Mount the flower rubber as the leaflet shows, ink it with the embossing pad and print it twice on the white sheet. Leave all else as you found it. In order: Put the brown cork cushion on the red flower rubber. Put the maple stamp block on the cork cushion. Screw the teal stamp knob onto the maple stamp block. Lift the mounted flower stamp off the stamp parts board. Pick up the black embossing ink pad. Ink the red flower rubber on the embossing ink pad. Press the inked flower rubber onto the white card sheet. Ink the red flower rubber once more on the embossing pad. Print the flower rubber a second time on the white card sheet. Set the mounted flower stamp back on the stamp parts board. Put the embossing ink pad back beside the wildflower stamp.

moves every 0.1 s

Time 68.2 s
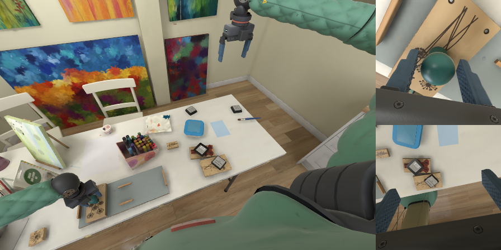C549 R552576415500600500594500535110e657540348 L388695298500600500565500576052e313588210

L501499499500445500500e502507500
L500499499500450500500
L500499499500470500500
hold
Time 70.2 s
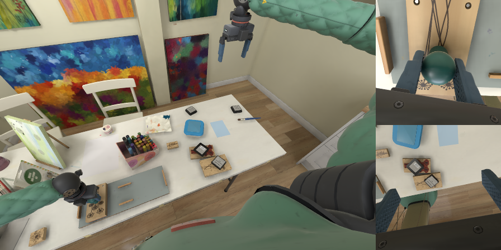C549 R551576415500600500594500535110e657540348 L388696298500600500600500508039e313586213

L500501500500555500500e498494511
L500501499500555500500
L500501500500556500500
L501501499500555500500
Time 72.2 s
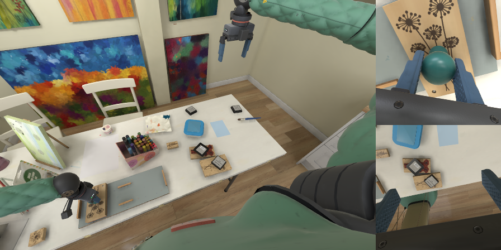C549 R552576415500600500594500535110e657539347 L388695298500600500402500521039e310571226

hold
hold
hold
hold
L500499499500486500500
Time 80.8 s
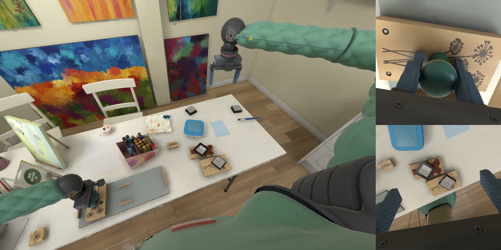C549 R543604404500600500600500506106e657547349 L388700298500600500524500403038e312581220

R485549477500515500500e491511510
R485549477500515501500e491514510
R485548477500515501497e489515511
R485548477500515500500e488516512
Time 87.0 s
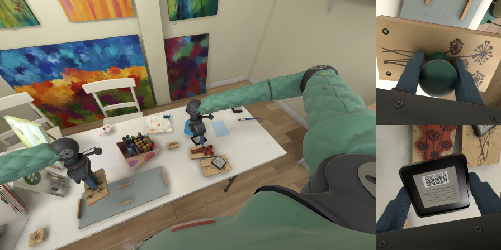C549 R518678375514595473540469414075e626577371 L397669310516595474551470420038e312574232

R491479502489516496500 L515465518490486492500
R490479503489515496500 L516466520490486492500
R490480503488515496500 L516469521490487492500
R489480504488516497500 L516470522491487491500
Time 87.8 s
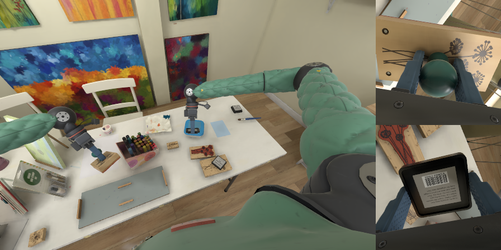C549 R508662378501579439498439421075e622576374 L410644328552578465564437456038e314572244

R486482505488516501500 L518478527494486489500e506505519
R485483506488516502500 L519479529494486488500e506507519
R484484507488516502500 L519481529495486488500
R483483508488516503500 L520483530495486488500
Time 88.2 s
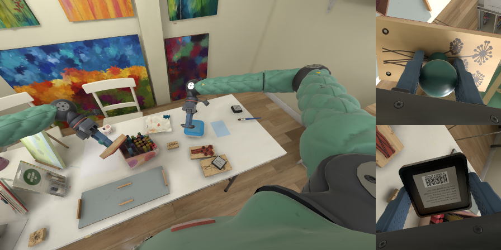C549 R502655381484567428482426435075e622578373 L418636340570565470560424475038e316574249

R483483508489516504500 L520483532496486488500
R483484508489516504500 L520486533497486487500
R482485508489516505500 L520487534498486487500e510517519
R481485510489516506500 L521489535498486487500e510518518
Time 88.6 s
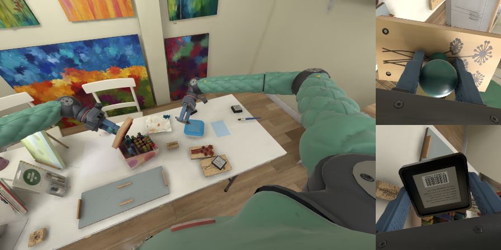C549 R494649385463553424474415453075e623581372 L426630354585550483549413490038e319580254

R481486510489516506500 L521489536498486487500e511520518
R480486511490516506500 L521491536499486487500e512524517
R480486512491516507500 L520491536500486487500
R480486512491517508500 L520491537501486487500e517538514
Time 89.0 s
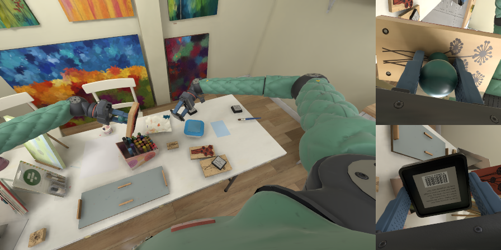C549 R486644390442538428473408473075e624586370 L434627370594533500533406500038e322588260

R481487512491516508500 L519491536501486487500e521550511
R480487512492516509500 L519491537502485487500e526558509
R480487512492516509500 L519491536503485487500e530560508
R481486513492517510500 L518491535504486487500e534560509
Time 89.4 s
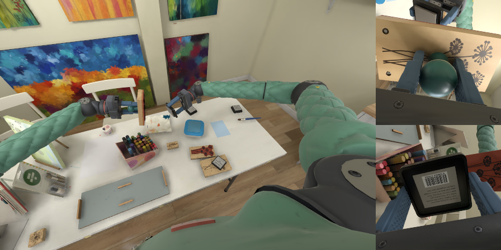C549 R477639396423521440480402490075e625592367 L442623386597515520515401503038e331608262

R482487513493517510500 L516492532503487488500e533552510
R481487513494516510500 L513493526503490490500e531545509
R482486512495515510500 L509494517503493493500e526535507
R486489509496512508500 L504497508502496497500e518523504
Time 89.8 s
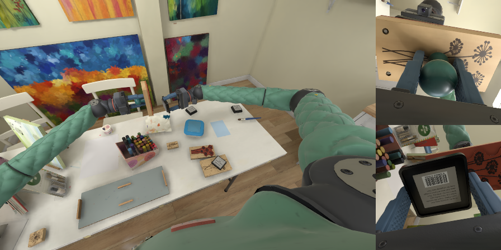C549 R470634402410505457493400502075e626599363 L447621398594501534501400501038e341625264

R491492506498509505500 L501497501501498499500e510511504
R495495502499505503500 Le505504504
hold
hold
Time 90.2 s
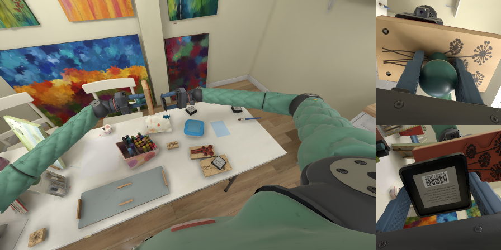C549 R467632404406499465499400505075e626603362 L448620398594500535500400500038e342627264

hold
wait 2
R498498498
hold
R499498498
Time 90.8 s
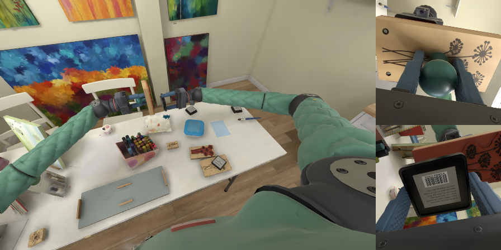C549 R467632404406499465499400505075e626603362 L448620398594501535501400500038e342627264

hold
hold
R492499495
R484499492499500499500
R479500490
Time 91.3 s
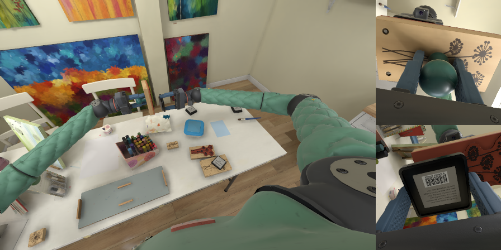C549 R464632402406499465499400506075e624603363 L448620398594501535501400500038e342627264

R481499491499500499500e482503509
R481499491
R481498491
R488499494
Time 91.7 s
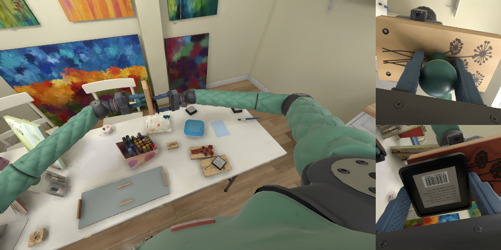C549 R456633399406500465498400507075e620605365 L448621398594501535501400500038e343627264

R497498497
R506498500
R513494502
R513475499
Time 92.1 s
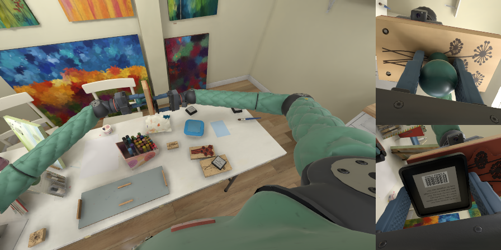C549 R458632400406500465498400507075e621604364 L448621398594501535501400500038e343627264

R507457492
R495465489500500500500
R486485490
R487497494
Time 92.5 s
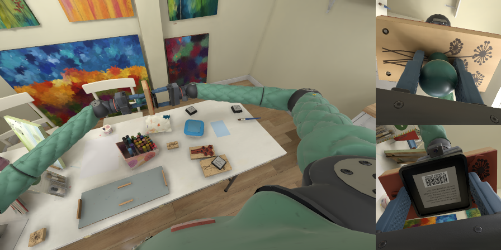C549 R457620397406500465498400507075e623599366 L448620398594501535501400500038e342627264

R495499498
R506499501
R512498505e500497501
R507499518
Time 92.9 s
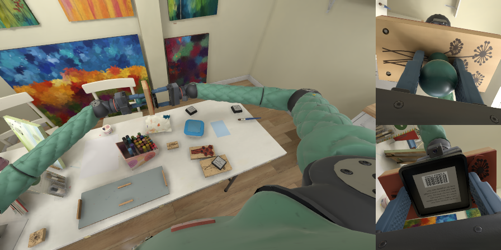C549 R459620398406500465498400507075e625598365 L448621398594501535501400500038e343627264

R494500526
R483501517
R480500502
R487499495
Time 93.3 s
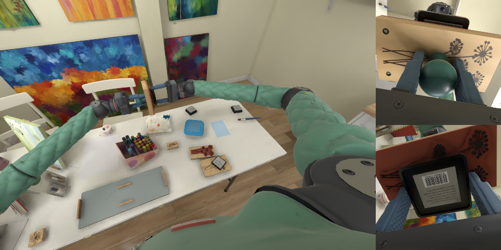C549 R454621405406500465498400507075e618599368 L448621398594501535501400500038e343627264

R497497496
R506497499
R513494502
R512476504
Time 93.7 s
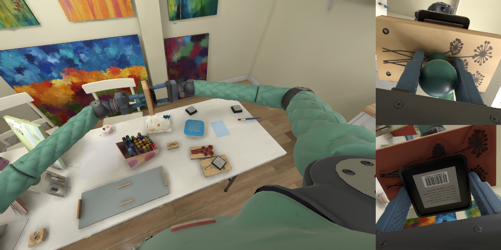C549 R456620405406500465498400507075e619599368 L448621398594501535501400500038e343627264

R503458503
R491465498
R484484494e484496510
R486498493
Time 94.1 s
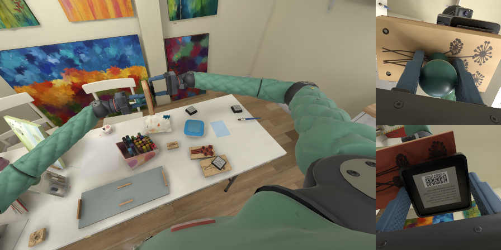C549 R454609406406500465498400507075e619593370 L448621398594501535501400500038e342627264

R496499497
R506499500
R515498500
R518497488
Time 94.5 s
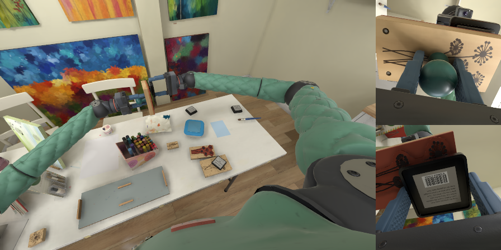C549 R456609406406500465498400507075e621593369 L448621398594500535501400500038e343627264

R514496474
R500497475
R488498484
R487499493
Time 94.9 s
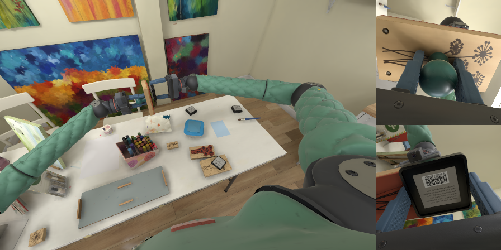C549 R457608398406499465498400507075e624593367 L448621398594501535501400500038e342627264

R495500498 L499499500500500499500
R506499501
R516498504
R527498508
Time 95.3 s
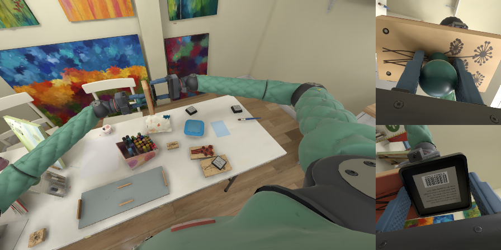C549 R459609399406500465498400507075e626593366 L448621398594500535500400500038e343627264

R531498510e513495494
R522498507 L499498498
R507498502
hold
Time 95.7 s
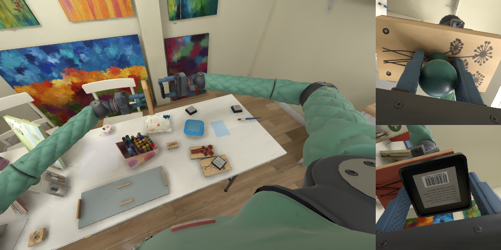C549 R468608402406499465498400507075e631590364 L448620398594500535500400500038e342627264

hold
hold
hold
R492505497501500498500 L493501496499500503500
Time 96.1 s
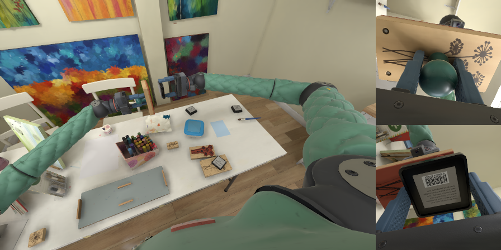C549 R468608402406500465498400507075e631590363 L448621398594500535500400500038e343627264

R482513497502500496500 L483506493498501506500
R469523496503499493500 L469512489497501511500
R461530496504499491500 L461517485495501514500e476467492
R455534494505499490500 L455518484494501517500
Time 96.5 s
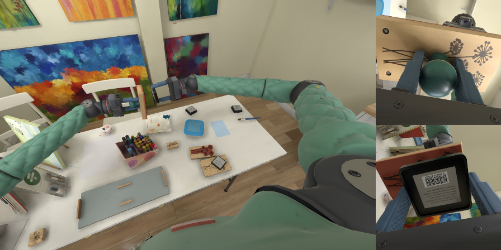C549 R456617401407509464489401503075e621591369 L437626395593515534515401505038e334617260

R455535495506499489500 L455519483494502518500
R456534495506499489500 L455519483494502518500
R457534495505499489500e448491523 L455518483494502517500e484469493
R458534495505500489500 L455518483494501517500
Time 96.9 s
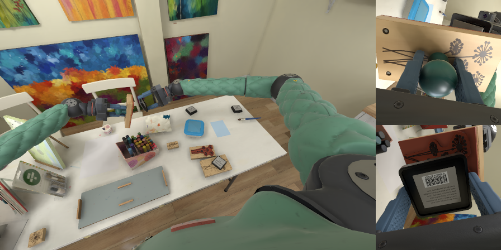C549 R438633399410525463475403496075e604589378 L419635388586541529539409513038e325602254

R457534496506500489500 L455518483494501518500
R457535495506499489500 L455519483494502518500
R458534496505499489500 L455518484494502518500
R457535496505500489500 L454518484494502519500e494481499
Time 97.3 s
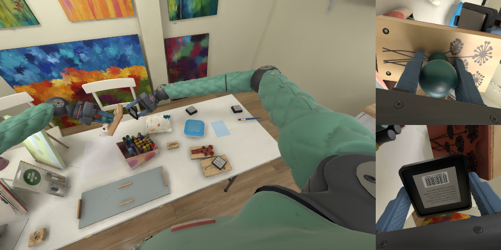C549 R420648398416541464460409488075e583584385 L399644381573564523561423519038e320592249

R457534497506500490500 L454518483495502518500e494480499
R459533496506500490500 L455517484495501518500e496485500
R459533496506500489500 L456517484495501518500e498490502
R459533496506500489500 L460520485495502518500e500494506
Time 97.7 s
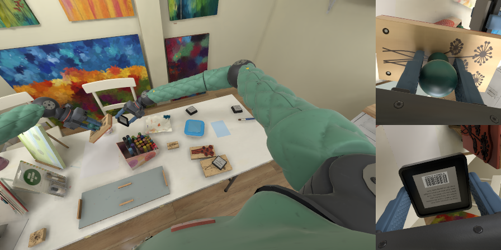C549 R402663397424556468447417481075e558580388 L380652375554583516580444523038e318584245

R458534496506499490500 L464524486495502518500e501496508
R459534497506500490500 L471530489495502518500e503500512
R459534497505500489500 L476534492495501519500e505503516
R459533497505500489500 L484540494495501519500e508508522
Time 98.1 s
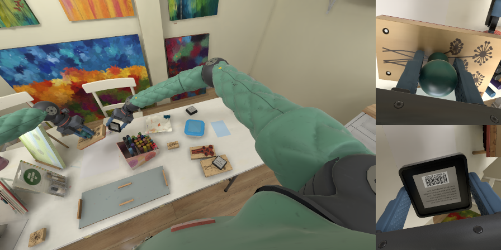C549 R385678396433569472436427475075e530578386 L367665370531595508592468524038e318582246

R460533495506500490500 L488544495496502519500e510511526
R467532496505500492500 L491545496496502517500
R477529497504500494500 L493542497497502515500
R489526498 L497538498497501511500
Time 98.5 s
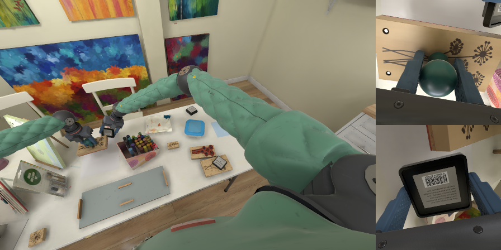C549 R370693395443578476428438470075e507582377 L361685368506600502597493523038e322586253

R498520499 L501532498498500507500
R502512499 L503526499e510515516
L503520500e508512512
L501510499
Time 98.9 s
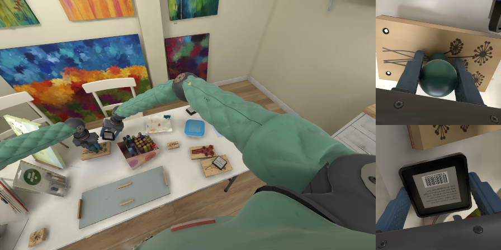C549 R369699395443579476427438470075e504587374 L361697368500600500597500523038e324590257

hold
R501498499
hold
L502498500
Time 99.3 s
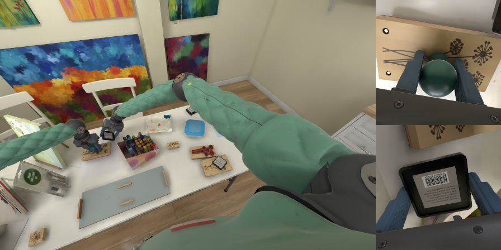C549 R369699395443579476427438470075e504587375 L361698368500600500597500523038e324591257

hold
R503497500 L503497500
R503497500 L504496501
R503497500
